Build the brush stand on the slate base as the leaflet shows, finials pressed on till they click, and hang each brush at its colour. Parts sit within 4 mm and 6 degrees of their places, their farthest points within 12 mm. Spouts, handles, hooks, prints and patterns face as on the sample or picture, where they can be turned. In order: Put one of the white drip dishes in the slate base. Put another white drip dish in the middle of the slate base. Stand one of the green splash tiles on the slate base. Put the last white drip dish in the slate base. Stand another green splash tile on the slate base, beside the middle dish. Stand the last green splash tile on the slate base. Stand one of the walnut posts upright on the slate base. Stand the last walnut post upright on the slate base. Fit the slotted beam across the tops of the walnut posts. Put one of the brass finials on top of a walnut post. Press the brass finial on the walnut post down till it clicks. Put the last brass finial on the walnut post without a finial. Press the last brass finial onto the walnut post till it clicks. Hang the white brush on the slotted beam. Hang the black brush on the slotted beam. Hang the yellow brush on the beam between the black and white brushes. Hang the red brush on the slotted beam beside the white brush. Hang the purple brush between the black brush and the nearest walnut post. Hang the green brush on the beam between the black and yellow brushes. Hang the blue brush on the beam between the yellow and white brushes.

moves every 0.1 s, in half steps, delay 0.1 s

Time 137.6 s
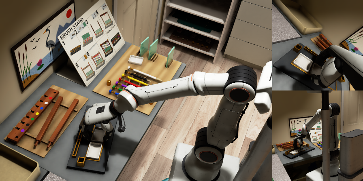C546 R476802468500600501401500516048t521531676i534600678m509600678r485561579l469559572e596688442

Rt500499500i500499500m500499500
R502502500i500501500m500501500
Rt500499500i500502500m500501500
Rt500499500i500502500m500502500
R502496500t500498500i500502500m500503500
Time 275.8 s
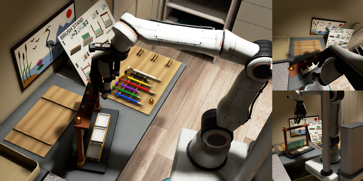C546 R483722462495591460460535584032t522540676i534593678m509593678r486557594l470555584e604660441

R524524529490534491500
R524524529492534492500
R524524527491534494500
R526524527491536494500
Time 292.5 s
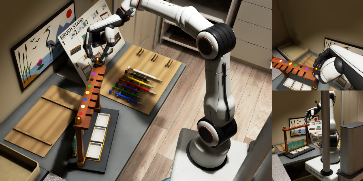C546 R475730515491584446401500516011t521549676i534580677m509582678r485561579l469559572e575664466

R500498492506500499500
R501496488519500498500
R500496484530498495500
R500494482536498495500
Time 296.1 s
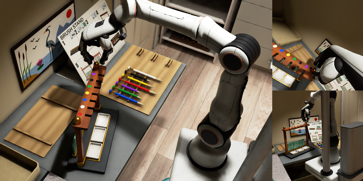C546 R474726510500600500401500516026t521543677i534590678m509590678r486557593l469556583e588659446

hold
hold
Rt500506500i499494500m500495500
hold
Ri500494500m500494500
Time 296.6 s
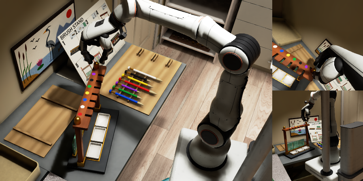C546 R474726510500600500401500516020t521546677i534587678m509587678r486557594l470555584e588659446

Rt500505500i500494500m500494500
Rt500505500i500494500m500494500
Rt500505500i500494500m500494500
Rt500505500i500494500m500494500
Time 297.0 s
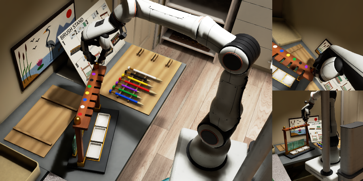C546 R474726510500600500401500516006t522552677i534579678m509580678r486557594l470555584e588659446

Rt500505500i500495500m500494500
R502502500t500505500
R502508500t500504499i499496499m500497499
R502512500t501512496i498493497m499494497r500500497l500501498
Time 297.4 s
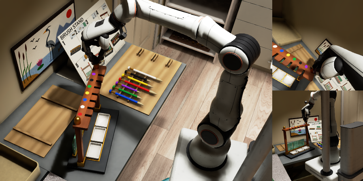C546 R474726510500600500401500516000t522558677i534574679m509573678r486557594l470555584e588659446

R502516499t501518493i498491496m499493496r500500496l501500496
R502522499t503530487i497486494m499488494r500500496l501501496
R502526499i496485494m499488494r500500496l501501496
R502530499t503524490i497488496m499490496r500500496l501501497
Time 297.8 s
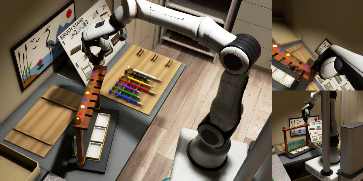C546 R474727510500600501401499516000t522559676i534571677m509571676r486557590l470556580e588659446

R502532500t502519493i497491497m499492497r500501496l500501497
R502534500t501515495i498493498m500494499r500501496l500501497
Rt501510497i498496499m500497500
R502528499t500506498i499498499m500499501r499501500l500500501
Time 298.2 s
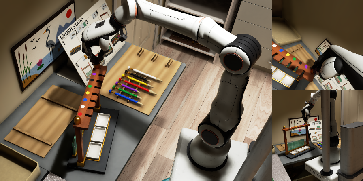C546 R474727510499600501401499516000t522558676i533570678m509570676r486558585l470558576e588659446

R502520499t500506498r499501502l500499503
R502512499r500500503
R502502499t500506498i500502499m500502501r500500503l501499503
R502494500
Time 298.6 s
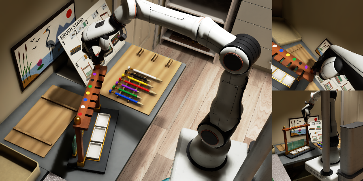C546 R474727510500600500401500516000t521557677i533569678m509569676r486558587l469557579e588660446

R500486500t501507498i500500499m500501500r500500502l501499502
R500484500t501510497i499496499m500497499l501500500
R502488499t501510497r500500499l500500499
Rt501511497i499495498m500495498r500500498l500501498
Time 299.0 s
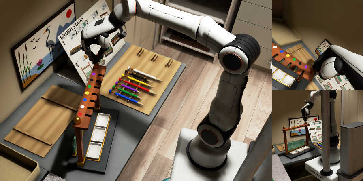C546 R474725510500600500401500516000t521560676i533572678m509572677r486558589l470556580e588660446

R502500500i499495498m499495498r500501497
Rm499496498l501500499
Rt501509497l501500499
Rt501510497
Rt500504498i499498499m500498499r499501496l501501497
Rt500500499i500500499m500501500l500501497
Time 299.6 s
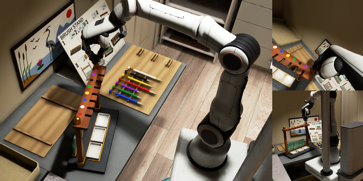C546 R474725510500600500401500516000t522560676i534572678m508572677r486559586l470557578e588659446

Rr499500500l500500499
Rt500502499i500499500r500499502l500499502
R502492499m500499500
R502478499500502500500t500503500i499498500r500500501
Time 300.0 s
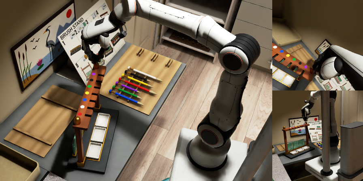C546 R474725510500600500401500516000t522559676i534573678m508573677r486559585l469557577e588659446

R502470499500508500500i499498499
R505478495502518500500l501500500
R508492492502528500500
R511500488500536500500
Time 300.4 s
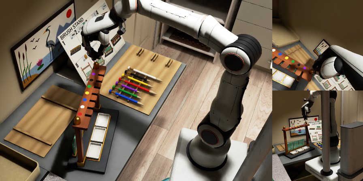C546 R474720510500600500403500523000t521559676i534573678m508573678r486558586l469557578e589659445

R511502490500538498500r500500501
R511502490502538499500
R511502490502538500500
R511500490502538500500
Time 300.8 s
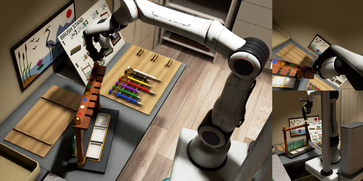C546 R476721508500600500413500549000t522559676i534573678m508573678r486558586l469557578e595659441

R511502490500536498500l501500500
R511502490500538498500
R511504490500538498500
R511502488500538498500
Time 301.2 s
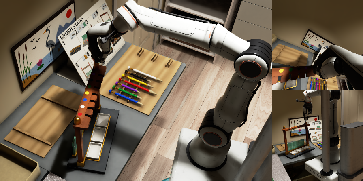C546 R478721506500600500431500572000t521559676i534573678m508573678r486558586l470557578e598660440

R511502488500538498500
R511504490500538498500
R511504490500538498500
R511504490500538498500
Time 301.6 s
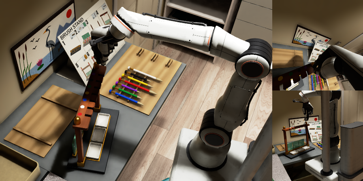C546 R480722503499600500455500589000t522559676i534573678m508573678r486558586l470557578e597660441

R511504490500536498500
R509504490499536498500
R511504490499538498500
R511504490499538496500
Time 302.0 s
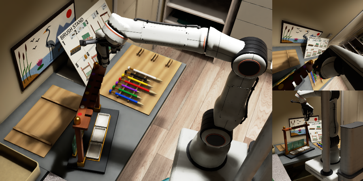C546 R482722501499600501482499598000t522559676i534573678m508573678r486558586l470557578e594659443

R511504488499538498500
R511504488499538498500
R511504490499538498500
R511506490499538498500
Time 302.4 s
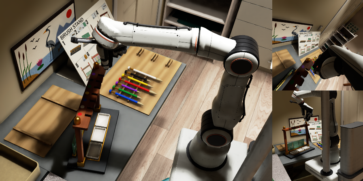C546 R485723499499600501511499599000t521559676i534573678m508573678r486558586l470557578e588659444

R509506490499536498500
R509504490499534498500
R508504492499528498500
R508502494499520498500
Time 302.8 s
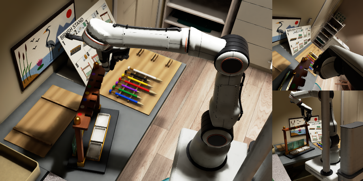C546 R486724497499600501538499593000t521559676i534573678m508573678r486558586l470557578e581660445

R505502497499510498500
R502500499499504498500
hold
R502500500498500500500
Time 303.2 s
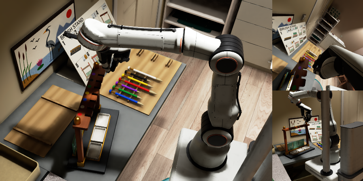C546 R487724496500600501547499588000t522559676i534573678m508573678r486558586l470557578e577661446

hold
hold
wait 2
R504498501
hold
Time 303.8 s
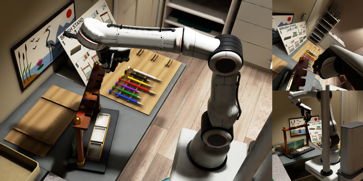C546 R487724496501600500547500588000t522559676i534573678m508573678r486558586l470557578e577661446

hold
R502500500
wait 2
B499498500
B498492500
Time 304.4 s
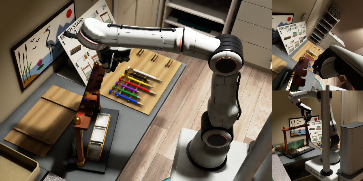C546 R487724496501600500547500588000t522559676i534573678m508573678r486558586l470557578e577661446

B496483500
B494472500
B492462500
B490454500
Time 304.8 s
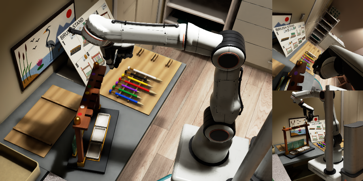C546 R492724504501600500547499588000t521559676i534573678m508573678r486558586l470557578e581661452

B488446500
B487441500
B487438500
B486435500
